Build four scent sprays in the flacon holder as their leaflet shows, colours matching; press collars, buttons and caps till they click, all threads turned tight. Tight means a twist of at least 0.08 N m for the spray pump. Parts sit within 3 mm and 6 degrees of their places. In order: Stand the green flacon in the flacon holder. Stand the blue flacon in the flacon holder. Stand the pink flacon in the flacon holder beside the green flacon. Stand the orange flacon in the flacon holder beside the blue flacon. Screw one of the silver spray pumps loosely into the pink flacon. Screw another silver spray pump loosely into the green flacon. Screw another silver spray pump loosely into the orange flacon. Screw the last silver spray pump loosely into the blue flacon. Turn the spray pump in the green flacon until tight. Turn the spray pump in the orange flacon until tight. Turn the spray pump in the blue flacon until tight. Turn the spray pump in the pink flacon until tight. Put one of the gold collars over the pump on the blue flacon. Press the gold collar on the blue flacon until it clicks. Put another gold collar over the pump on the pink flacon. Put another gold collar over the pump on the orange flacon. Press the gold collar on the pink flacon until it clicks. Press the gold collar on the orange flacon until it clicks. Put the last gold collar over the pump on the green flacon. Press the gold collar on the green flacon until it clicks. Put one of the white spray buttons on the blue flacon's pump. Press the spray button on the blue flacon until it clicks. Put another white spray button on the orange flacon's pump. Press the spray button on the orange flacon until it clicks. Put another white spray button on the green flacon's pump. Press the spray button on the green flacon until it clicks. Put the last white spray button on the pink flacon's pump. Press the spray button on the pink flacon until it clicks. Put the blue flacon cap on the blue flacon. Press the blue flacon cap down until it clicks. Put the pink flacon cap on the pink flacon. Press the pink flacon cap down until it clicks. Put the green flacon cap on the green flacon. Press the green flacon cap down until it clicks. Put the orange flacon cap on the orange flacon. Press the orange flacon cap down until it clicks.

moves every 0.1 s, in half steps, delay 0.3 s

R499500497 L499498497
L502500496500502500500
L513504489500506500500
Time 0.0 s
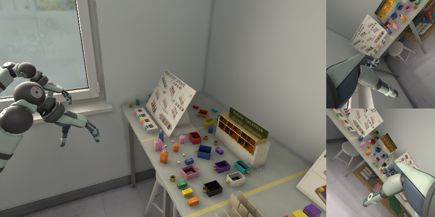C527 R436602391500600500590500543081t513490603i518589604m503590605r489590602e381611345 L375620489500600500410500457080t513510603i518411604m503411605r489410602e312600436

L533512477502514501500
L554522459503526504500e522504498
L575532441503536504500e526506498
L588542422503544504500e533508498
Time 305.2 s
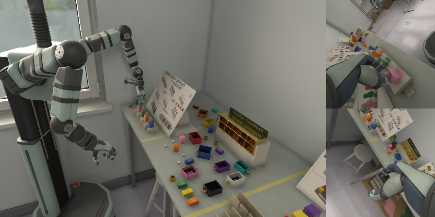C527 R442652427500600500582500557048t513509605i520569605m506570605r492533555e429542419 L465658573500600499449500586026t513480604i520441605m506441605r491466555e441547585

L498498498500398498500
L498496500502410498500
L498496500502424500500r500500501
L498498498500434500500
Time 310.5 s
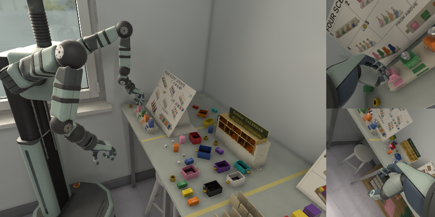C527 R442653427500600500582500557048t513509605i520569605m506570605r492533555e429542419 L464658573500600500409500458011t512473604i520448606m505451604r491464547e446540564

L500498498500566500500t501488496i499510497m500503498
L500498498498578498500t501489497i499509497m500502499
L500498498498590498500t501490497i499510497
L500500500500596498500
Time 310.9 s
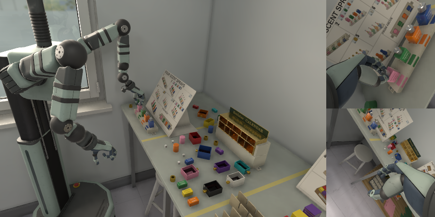C527 R442653427500600500582500557048t513509605i520569605m506570605r492533555e429542419 L464658573499600501400499499011t512473604i520448606m505451604r491464547e440541580

L500500500500600500500t501491497i498508497m500501499
L500498498500598500500t501494498i498507498m500499500
L498498496500598500500
L498498496500598500500t501490497i498508497m500502500
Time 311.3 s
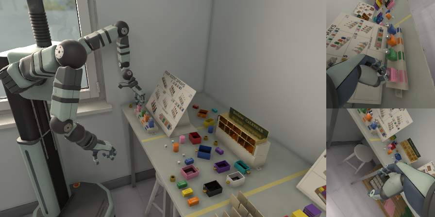C527 R442652427500600500582500557048t513509605i520569605m506570605r492533555e429542419 L465658574500600500421500562011t512473604i521448606m505451604r491464547e438545587

L498498498500598500500t501485495i498511496m500504498
L498498498500598500500t502484495m500505498
L496500498500596500500i499512496
L496500496500598500500t502486495i499511496m500503499
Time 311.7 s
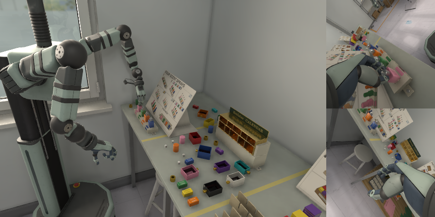C527 R443653427500600500582500557048t513509605i520569605m506570605r492533555e429542419 L465658574500600500482500598011t512473604i520448605m505451604r491464547e443550583

L496498496500596500500t502487496i498510497
L496498496500596500500t502489497m500502500
L498500496500592500500
L498500496502578500500t502490497i498509497
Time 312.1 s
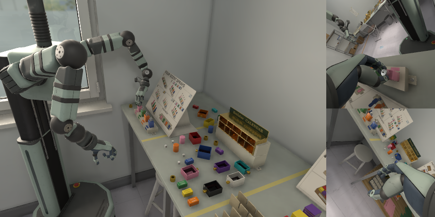C527 R443653427500600500582500557048t513509605i520569605m506570605r492533555e429542419 L465658573500600500550500587010t512473604i521448605m505451604r491464547e449557574

L496498498502558500500t501491498i499508498m500501500
L496498500500530500500t501492498i499507498m501500500
L496498500t501494498i499506498
L496500500500500500500t501495499i499505498m500499500
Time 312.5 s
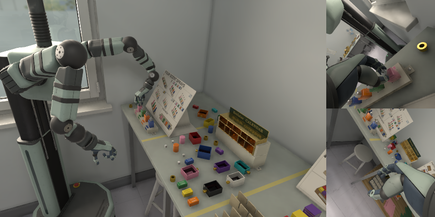C527 R443653427500600500582500557048t513509605i520569605m506570605r492533555e429542419 L465658573500600500589500546011t512473604i520448606m505451605r491464547e453562560

Lt501497499m500499500r500500501
Li500504499
L498498498t500499500i500501500m500501500
L498496500t500499500i500499500m500501500r500500499
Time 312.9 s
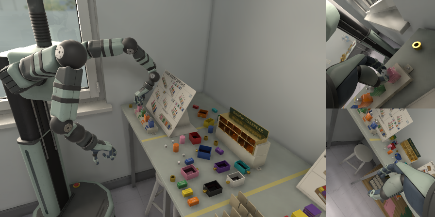C527 R442652427500600500582500557048t513509605i520569605m506570605r492533555e429542419 L465658573500600500591500542013t512474604i520449605m505450605r491464547e453562559

Lt500501500m500499500r500500499
L496498500500494500500i500499500
L496500500500472500500t500501500i500499500m500498500
L498500500500444500500t500503500i500496500m500497500
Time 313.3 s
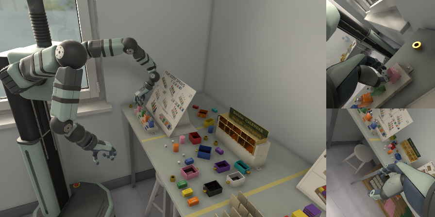C527 R443653427500600500582500557048t513509605i520569605m506570605r492533555e429542419 L465658573500600500591500542015t512476605i520447606m506449605r491464547e453562560

L498498502500418500500t501505500i500493500m500493500r500501503
L498498502500400500500i500495500r500501504
L498498502500394500500t501502500r500501504
L498498500500394500500m500498500r500501505
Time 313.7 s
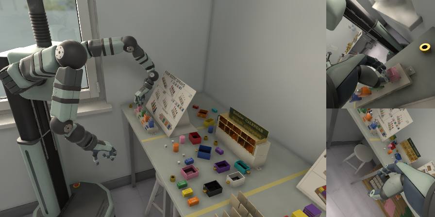C527 R443653427500600500582500557048t513509605i520569605m506570605r492533555e429542419 L465658573500600500570500572021t512479605i520443606m506445605r491465548e451560569

L498498500500392500500
L496498500500392500500r500500503
L496498500500394500500
L498498500502394500500
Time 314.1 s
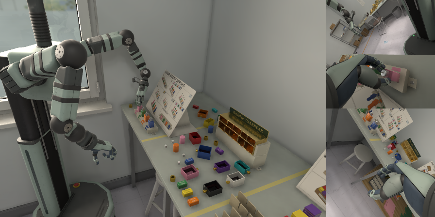C527 R442652427500600500582500557048t513509605i520569605m506570605r492533555e429542419 L465658573500600500509500600027t513481605i520441606m506441605r491466553e446554579

L498498500502394500500r500500501
L496498500502392500500
L496498498502392498500
L498496498502398498500
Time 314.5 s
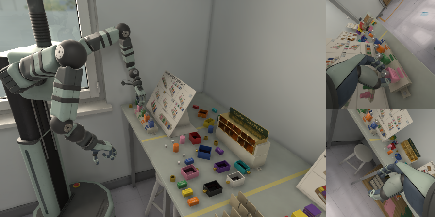C527 R442652427500600500582500557048t513509605i520569605m506570605r492533555e429542419 L465658573499600500436500577027t513481605i520441606m506441605r491466555e440547586

L498496500500414500500
L498498500500430500500
L498500498500438500500
L498498498502440500500
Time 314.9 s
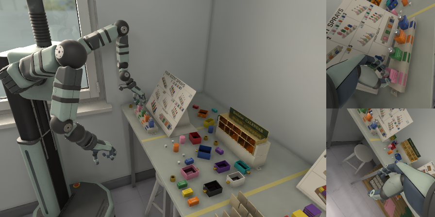C527 R442652427500600500582500557048t513509605i520569605m506570605r492533555e429542419 L464658573499600500400499505027t513481605i520441606m506441605r491466556e439541583

L498498500502440500500e529500415
L498498500500442500500
L498498502500440500500
L500498502502428500500
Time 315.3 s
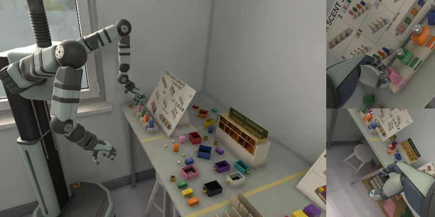C527 R443653427500600500582500557048t513509605i520569605m506570605r492533555e429542419 L464658573499600500407499462027t513481605i520441606m506441605r491466556e445540567

L500498502502414500500
L500498502502414498500
L500498502502422498500
L498500502502446500500
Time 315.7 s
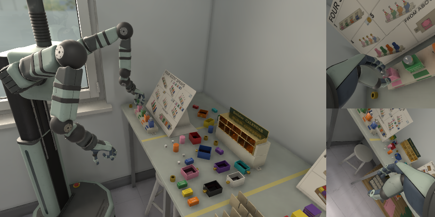C527 R442653427500600500582500557048t513509605i520569605m506570605r492533555e429542419 L464658573499600500438499422027t513481605i520441606m506441605r491466556e449543552

L496500500500476500500
hold
hold
hold
